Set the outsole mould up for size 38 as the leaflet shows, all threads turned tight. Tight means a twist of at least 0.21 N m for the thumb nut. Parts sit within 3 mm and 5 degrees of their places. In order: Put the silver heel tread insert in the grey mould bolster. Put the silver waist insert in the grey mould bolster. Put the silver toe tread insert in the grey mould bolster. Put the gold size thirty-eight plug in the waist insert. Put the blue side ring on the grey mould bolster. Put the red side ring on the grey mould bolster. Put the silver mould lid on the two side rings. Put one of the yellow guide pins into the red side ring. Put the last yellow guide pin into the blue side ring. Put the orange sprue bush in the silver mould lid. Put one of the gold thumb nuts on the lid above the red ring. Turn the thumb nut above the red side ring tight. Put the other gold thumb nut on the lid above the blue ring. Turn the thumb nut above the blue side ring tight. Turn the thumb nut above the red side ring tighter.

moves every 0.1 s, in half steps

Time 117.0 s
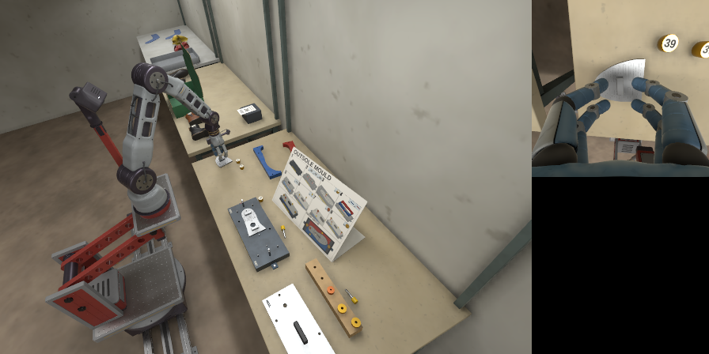C544 R408745560500600499556499417032t518476647i518524646m482524647r482476647e373607516

R500502500502500502500t500503500i500497500m500497500r500504500
R500508500502500504500t500504500i500496500m500495500r500505500
R500516500502502506500t500503499i500496499m500496499r500505499
R500524500t500511496i500484495m500483494r500517494
R500530500t500501500i500499500m500499500r500501500
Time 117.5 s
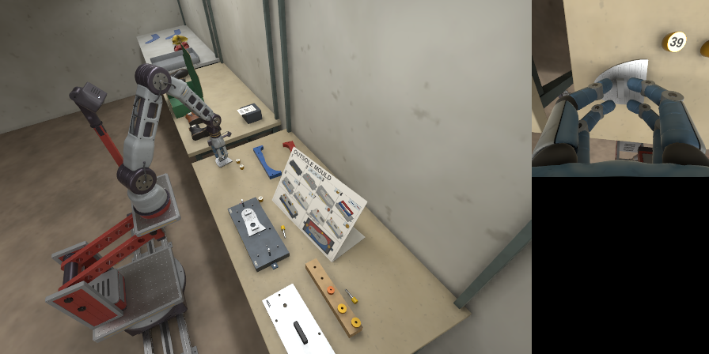C544 R408749560497600500556502417014t518485644i518514644m482513644r482488644e375608517

R500528500t500505499i500493498m500493498r500508498
R500520500t500496502i500506503m500507503r500492503
R500512500
Ri500505502
Rt500498501
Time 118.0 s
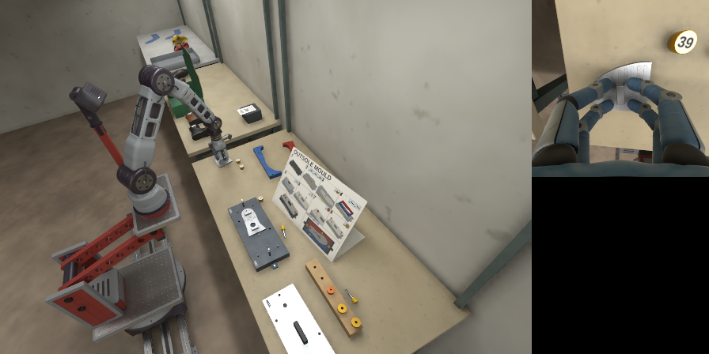C544 R408753560497600500556502417020t518481646i518517646m482519646r482481647e377611520

Ri500503501r500499500
hold
Rt500502500i500500501m500499500r500502500
Rt500505500i500497501m500495500r500505500
Rt500505500i500496501r500505500
Rt500505500i500495500m500495500r500505500
Rt500505500i500495500m500495500r500505500
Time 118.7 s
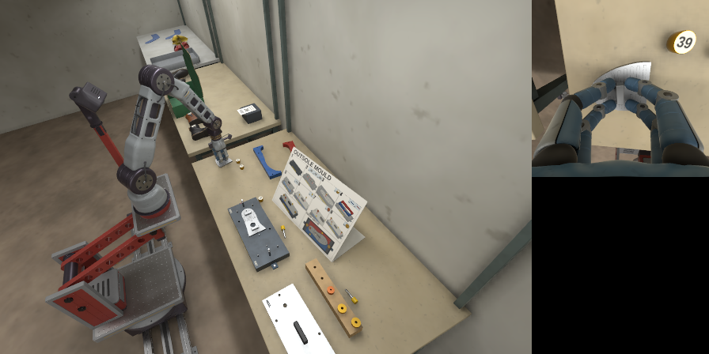C544 R408753560497600500556502417011t518486647i518513647m482514647r482486647e377611520

Rt500505500i500495500m500495500r500505500
Rt500500499i500499500m500495500r500506500
Rt500505497i500494497m500494497r500506497
Rt500511495i500485493m500485493r500515493
Rt500517492i500477488m500477487r500523487
Rt500517492i500476488m500476487r500524487
Rm500477488
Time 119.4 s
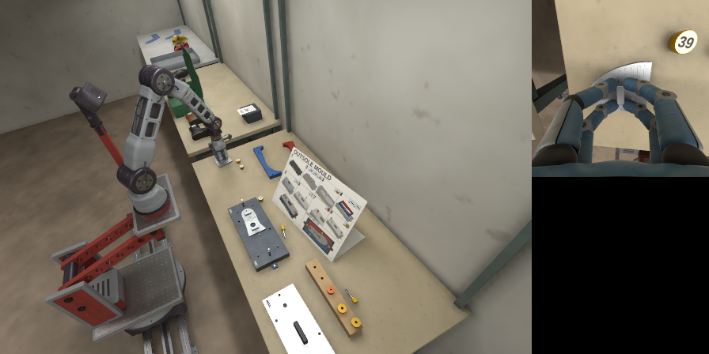C544 R408753560497600500556502417006t519489646i518511646m482511646r482489646e377611520

Rr500523488
Ri500477489
hold
R500498500
R500490500
R502476498
R505448492500496500500
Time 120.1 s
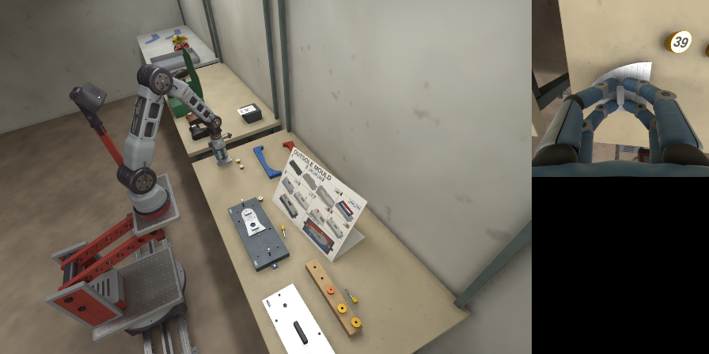C544 R408750559497600500556502417006t519489646i518511646m482511646r482489646e377610519

R509424483500488500500
R519412455502472500500
R533418424502456500500
R543440399502442500500
R547466389500434498500
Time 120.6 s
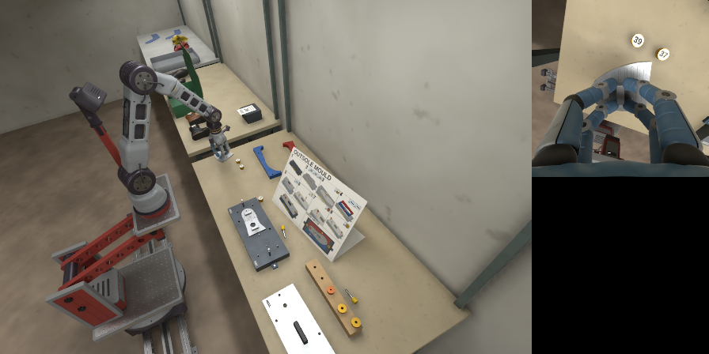C544 R415731542496600501581504442006t519489646i518511646m482511646r482489646e370599501

R550484383500430498500
R550494381500430498500
R552500381502430498500
R550500383500430498500
R550500383500430498500
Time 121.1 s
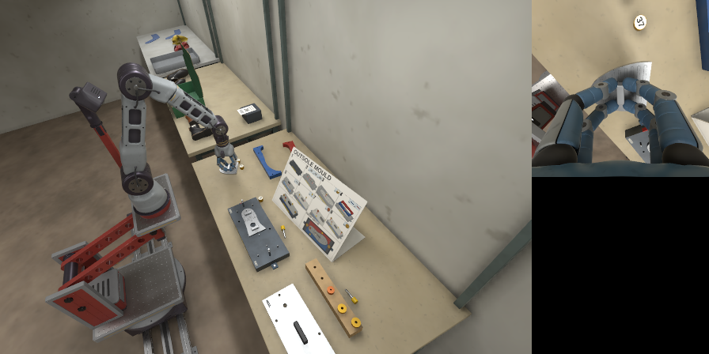C544 R428730512497600502600503501006t519489646i518511646m482511646r482489646e373596486

R550502383500428498500
R550502381500428498500
R550500381498430498500
R552500383498430498500
R552500383500430498500
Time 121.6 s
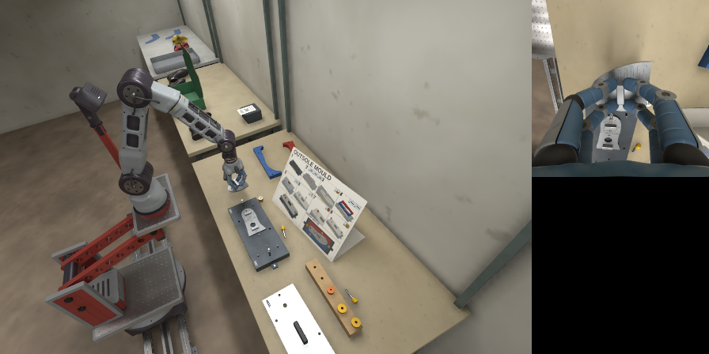C544 R441730481498600502580501560006t519489646i518511646m482511646r482489646e379597474

R552500383500430498500
R552500381498430498500
R552500383498430498500
R552500383498430498500
R552500383498430500500
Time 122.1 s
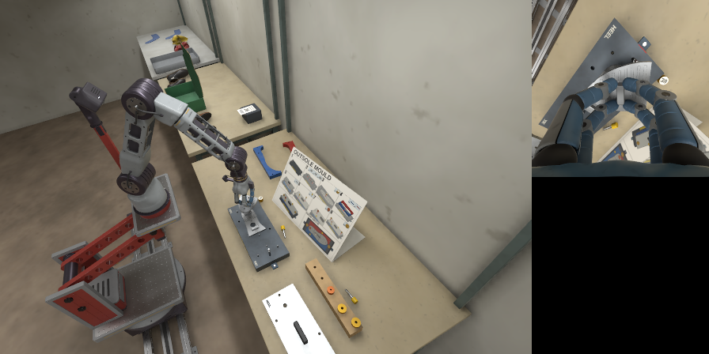C544 R455730450499600502530499595006t519489646i518511646m482511646r482489646e387601462

R552500381498430500500
R552502381500430500500
R550506385500430498500
R547526393498434498500
R540544406498444498500
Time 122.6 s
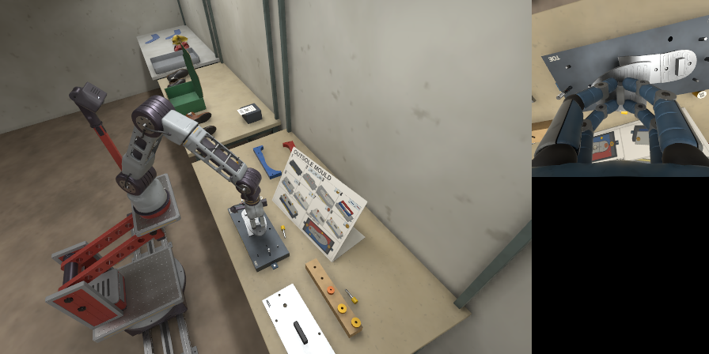C544 R467733421499600501471498596006t519489646i518511646m482511646r482489646e397610447

R528548438498462500500
R514538467498478500500
R507520488
hold
hold
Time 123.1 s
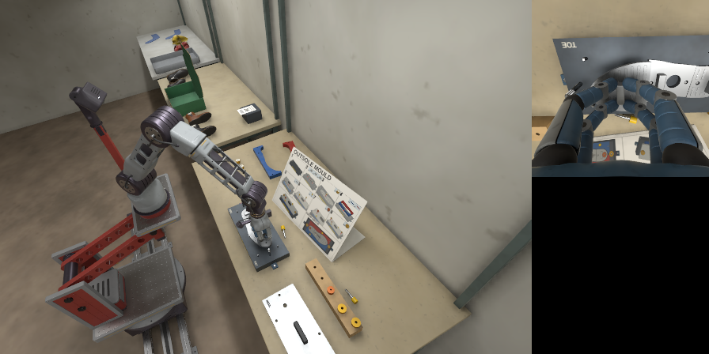C544 R470740414499600500458499591006t519489646i518511646m482511646r482489646e404617441

R500500502
hold
hold
R498502502500500498500
R498504502500502494500
R498510500
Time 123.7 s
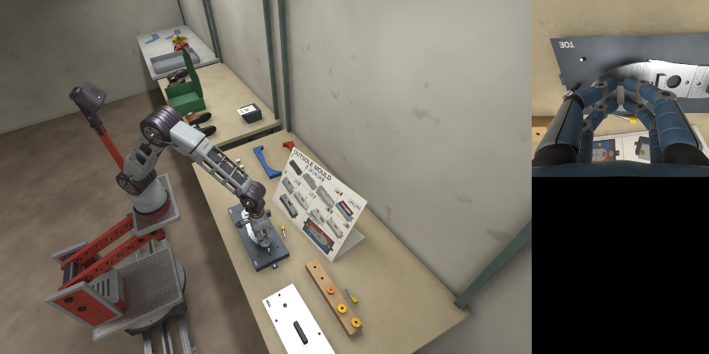C544 R470741414501600500458500591006t519489646i518511646m482511646r482489646e403617441

R498516500
R500522500
R500520500
R500516500
R500508502
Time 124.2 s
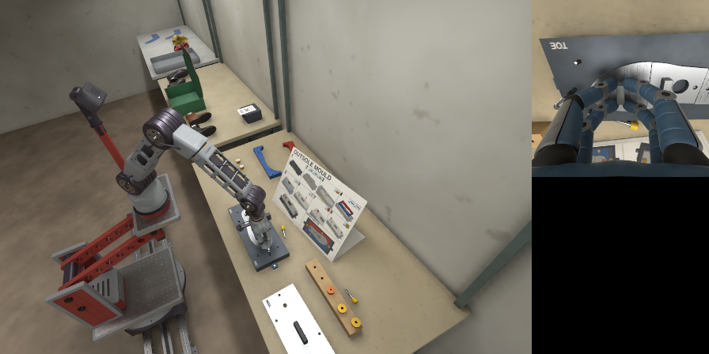C544 R470745414501600500459500591006t519489646i518511646m482511646r482490646e405619440

R500502500
R500502500
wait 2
Rt500508497i500488495m500488495r500512495
Rt500501500i500499500m500499500r500501500
Rt500499500i500501500m500501500r500499500
R500504500
Rt500499500i500501500m500500499r500500499
Rt500499500i500501500m500501500r500499500
Rt500495500i500504500m500504500r500496500
Ri500505500m500504500r500496500
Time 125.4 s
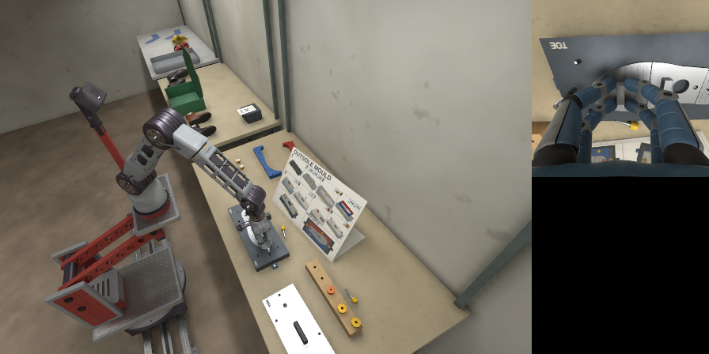C544 R470745414501600500459500591011t519486646i518513646m482514646r482487646e405619440

Rt500495500i500505500m500504500r500496500
Rt500496500i500504501m500504500r500496500
Ri500503501
Ri500503501
Rt500501500i500499500m500497500r500503499
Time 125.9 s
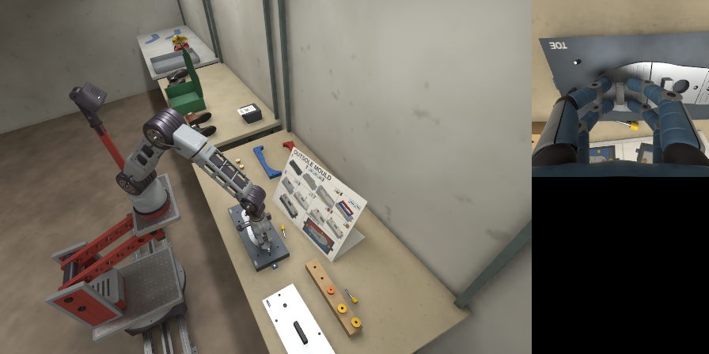C544 R470746414501600500459500591020t519481646i518517645m482518646r482482646e405619440

Rt500507498i500491497m500489497r500512496
Rt500513496i500482494m500481493r500520493
R500492500t500509497i500487495m500486495r500514495
R500470500t500499500i500499499m500499499r500502499
R500454504502504500500t500490502i500510502m500510502r500490502
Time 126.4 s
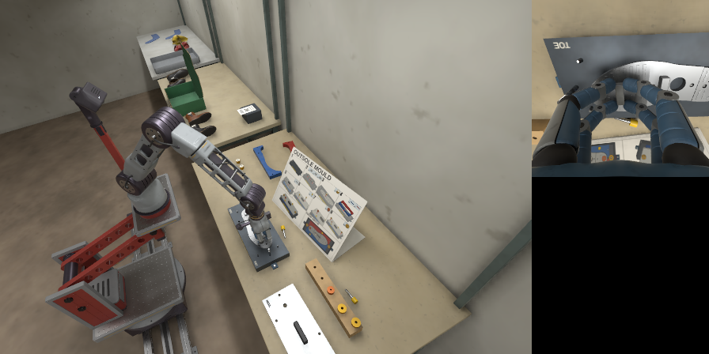C544 R470742414501600500459500591010t519486645i518512644m482512645r482488644e404618441

R499450510506514498500t500488502i500514502m500513502r500486502
R500464526516532499500t500490502i500514503m500513502r500487502
R497482544530554500500t500496501i500507501m500507501r500493501
R498498560540572503500
R496502566544584505500
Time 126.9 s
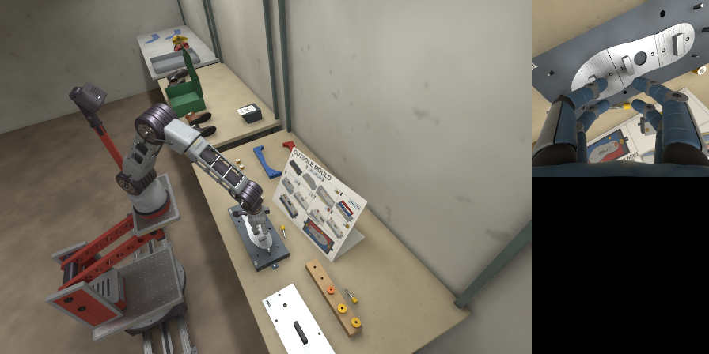C544 R470736425505597522501478598034t519475647i518525646m482525647r482475647e400614441

R497504572546588509500
R495502572545590511500
R497502574545590515500
R495502572545590519500
R495502574545590521500
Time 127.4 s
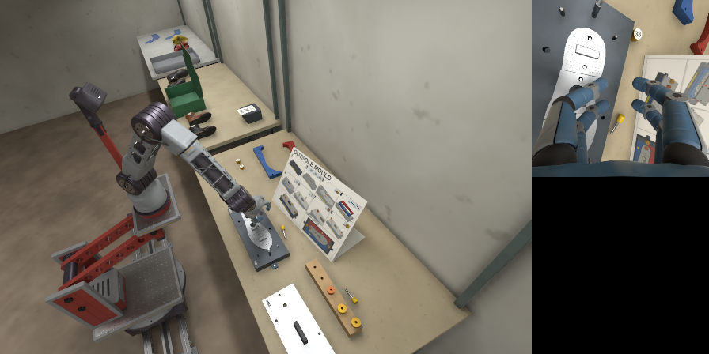C544 R470736443520586546566453559034t519475647i518525646m482525647r482475647e398613441

R495502574543590523500
R495502576542588525500
R495502576542588527500
R495500576542588529500
R497500578542588529500
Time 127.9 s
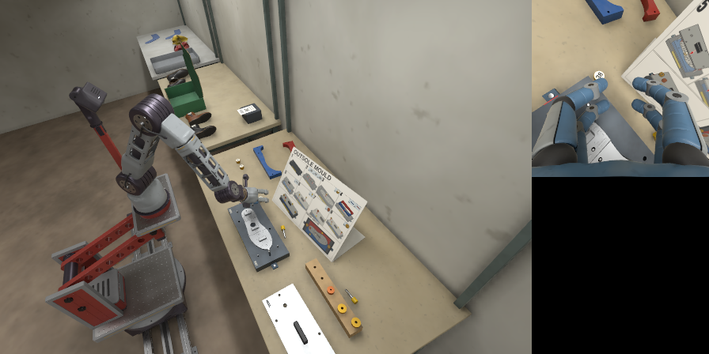C544 R469736465544574551589470466034t519475647i518525646m482525647r482475647e396609447

R497504574540586529500
R496506568538580527500
R497518552529562520500
R498536534517538511500
R499538516508518507500
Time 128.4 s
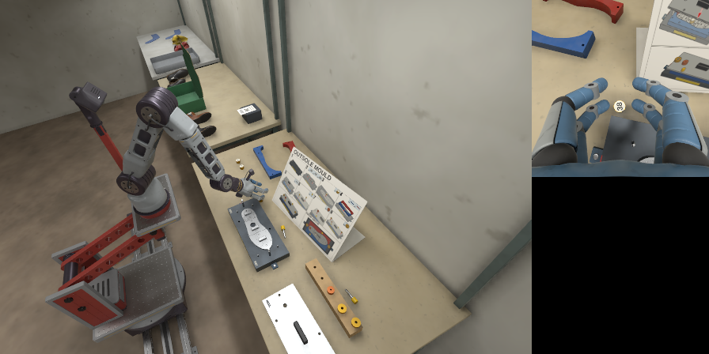C544 R469741478557571542560499420034t519475647i518525646m482525647r482475647e397608458

R500520504504508502500
R500504500
hold
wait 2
R502502500
R502506500
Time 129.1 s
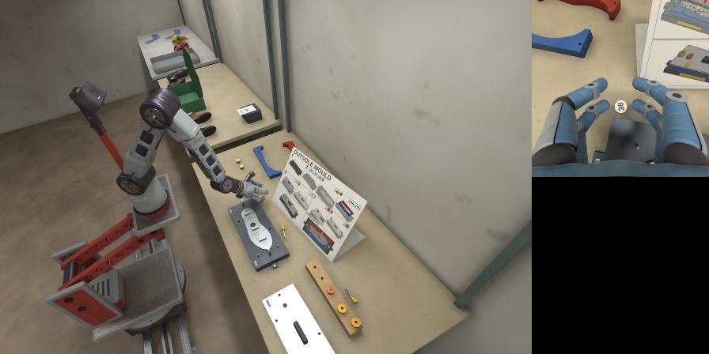C544 R469743478557571542559500419034t519475647i518525646m482525647r482475647e400610458

R502516502
R500524502
R500530500
R500528500
R500520500
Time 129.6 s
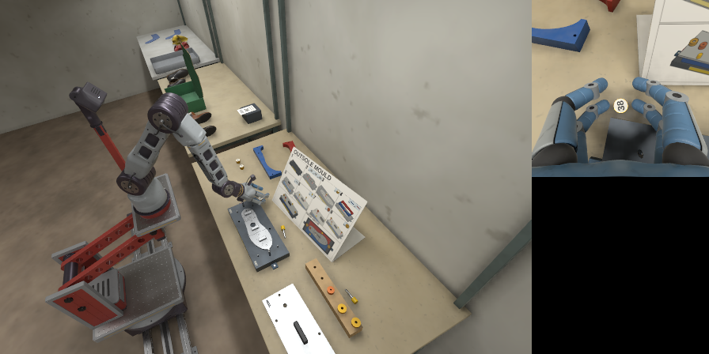C544 R469749479557571542559500419034t519475647i518525646m482525647r482475647e405614457

R500510500500498500500
hold
hold
hold
Rt500504500i500497500m500497500r500503500
Rt500508500i500493500m500493500r500507500
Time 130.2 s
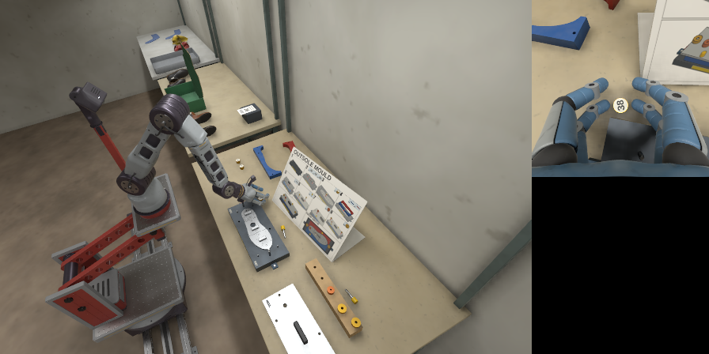C544 R469750479557571542559500419031t519477647i518524646m482524647r482476647e406615457

R500502500t500510500i500490500m500490500r500510500
Rt500506500i500490500m500490500r500510500
Rt500505500i500495500m500495500r500505500
Rt500501500i500499500m500497499r500503499
Rt500506498i500494497m500490496r500510496
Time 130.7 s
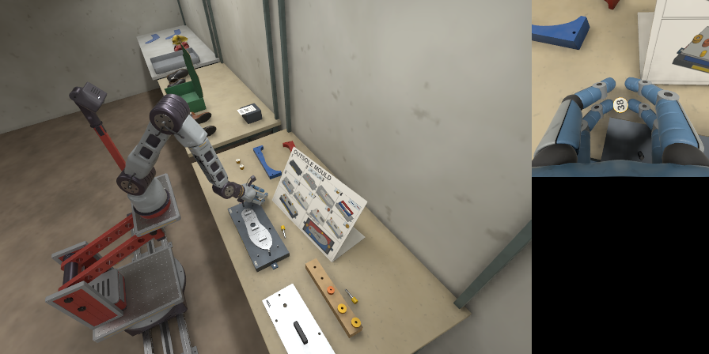C544 R469750478557571542559500419012t519486647i518514646m482518647r482482647e406615457

Rt500511495i500486493m500482492r500518492
Rt500513493i500481491m500477489r500523489
Rt500509495
Rt500504498i500494497m500481492r500519492
Rt500496501i500504502m500492497r500508497
Rt500494502i500508503m500495499r500505499
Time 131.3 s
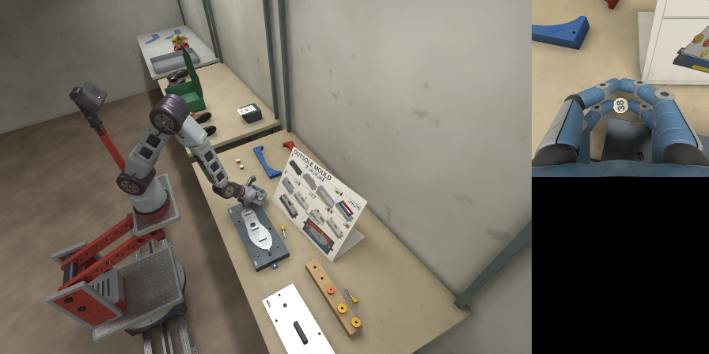C544 R469750479557571542559500419000t519493644i518506642m482517646r482483646e406615457

R500492500
R500482500t500504498i500495498m500484494r500516494
R500460498500498498500t500514493i500481490m500472487r500527487
R500434496498492498500t500520490i500472484m500464480r500536480
R501422492494480498500t500513493i500482489m500468483r500532483
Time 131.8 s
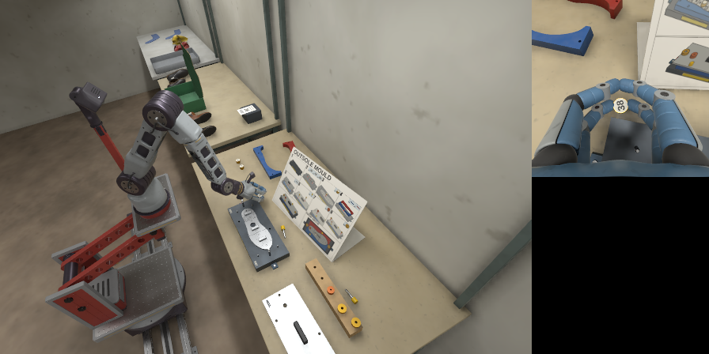C544 R469742478556570543561499421000t519494642i518505642m482517647r482484646e400610457

R503432484490460497500t500505498i500492496m500477490r500523490
R502454476486444497500t500498501i500501501m500487495r500513496
R500478472484432497500t500492503i500509504m500495499r500505499
R498494472482426495500t500493502i500509503m500495498
R500502472482424495500t500498501i500503501m500491497r500509497
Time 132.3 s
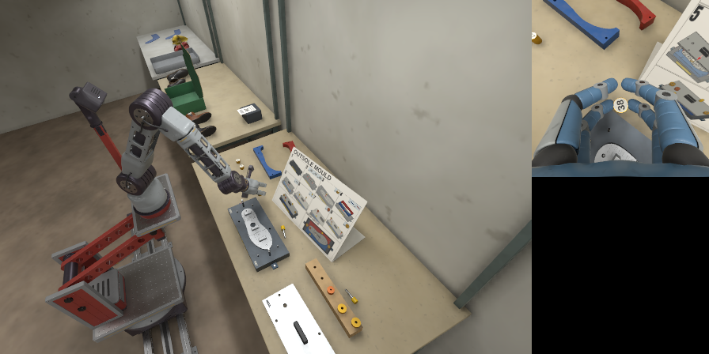C544 R469732473534575557591489461007t519488645i518511645m482518647r482483647e395607452

R500500474482424495500t500509496i500488494m500479491r500520491
R500500472482424495500t500518491i500475487m500468484r500531484
R498498474484424493500t500519489i500474484m500463479r500536479
R500500476484424493500t500513493i500482490m500467482r500532483
R500500476484424495500t500506497i500492496m500476489r500524489
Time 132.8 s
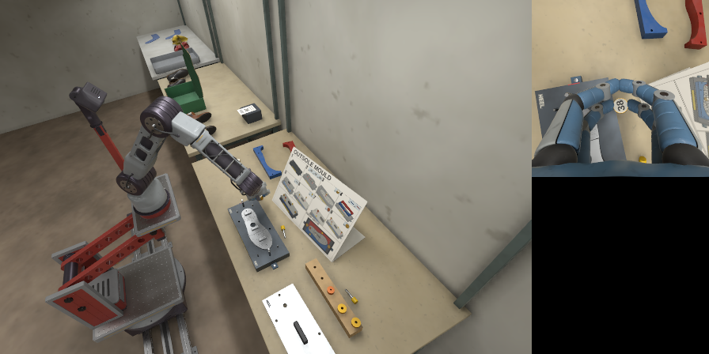C544 R467732466499583556594482529000t519494642i518504641m482516646r482484646e403614450

R500500476484424495500t500499501i500502501m500486495r500514495
R499498478486424495500t500492503i500511504m500495499r500505499
R499498478486424495500m500495498
R497498478486424497500t500498500i500503501m500491496r500509496
R497500478486424497500t500510495i500487493m500478490r500522490
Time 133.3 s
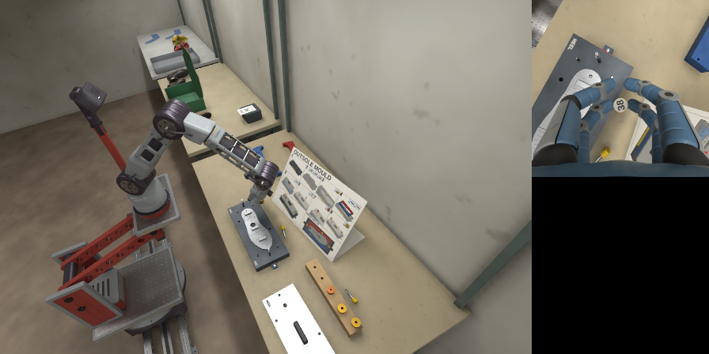C544 R466732460471590533553486584010t519487645i518513645m482518647r482483647e410619454

R497500480486422497500t500520490i500473485m500466482r500534482
R495498480486422497500t500523487i500469480m500458474r500541474
R495500480488424497500t500516491i500477486m500461477r500539477
R495500478488424499500t500510494i500486492m500469484r500530484
R495500480486424499500t500503498i500495498m500478491r500522491
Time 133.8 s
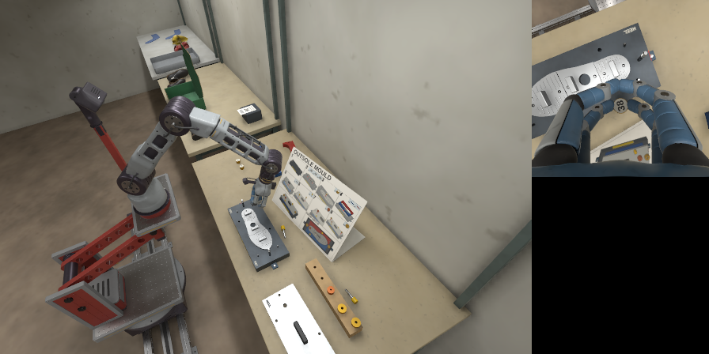C544 R464732453462592499486496599000t519494642i518504641m482516646r482484646e411620461

R495498480484424499500t500496501i500504502m500488496r500512496
R493498480486424501500t500491503i500511505m500495499r500505499
R493500480486424503500
R493500480484424503500t500504498i500495498m500482493r500518493
R491498479484424501500t500519491i500475486m500467482r500533483
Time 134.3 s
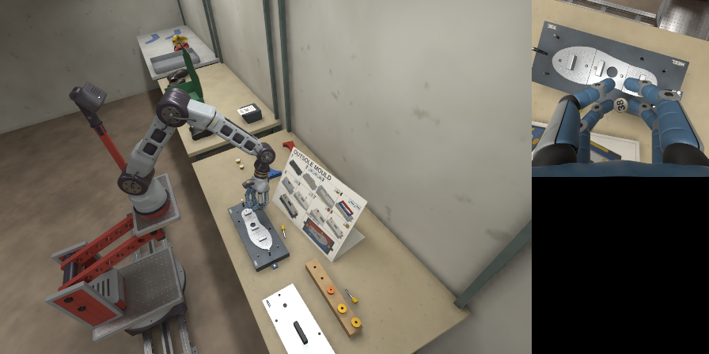C544 R463732446475590464426506567009t519487644i518512645m482518647r482483647e407615469

R491500479484424503500t500528483i500463473m500454469r500545469
R489500479484426503500t500519488i500474481m500457472r500542472
R491502479482426505500t500512493i500483489m500465480r500534480
R489500477482426505500t500505497i500492496m500474487r500525488
R489500477480426505500t500498500i500501500m500483493r500516493
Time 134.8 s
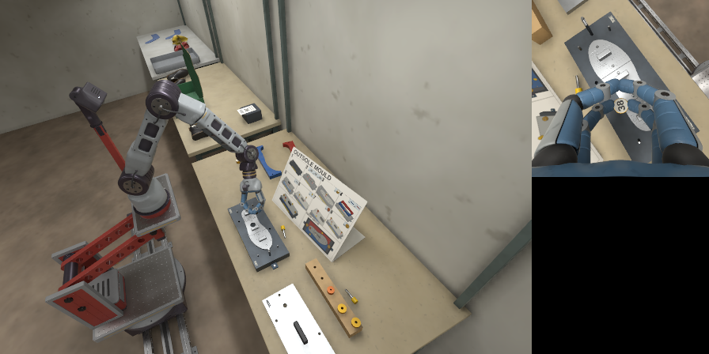C544 R462732439504582443401509505000t519494642i518504641m482517646r482484646e398608472

R490500475480426505500t500491503i500510504m500493498r500506498
R489502477480428505500t500491504i500512505m500495499r500505499
R489502477480434505500t500498501i500504502m500489496r500511496
R491510481484446503500t500515493i500481490m500471485r500529486
R495526490490464501500t500527484i500464476m500457472r500543472
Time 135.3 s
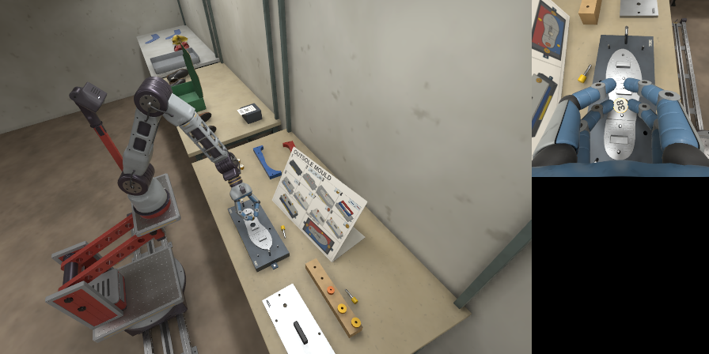C544 R460733433537572442415501447002t519491643i518508642m482517647r482483646e392604469

R498530496496482500500t500524485i500467476m500454469r500545469
R500518498498494500500t499516491i500478486m500460476r500539476
R500504498t499509495i500486492m500468483r500531483
Rt500502499i500495498m500477490r500523490
Rt500496501i500504502m500486495r500513495
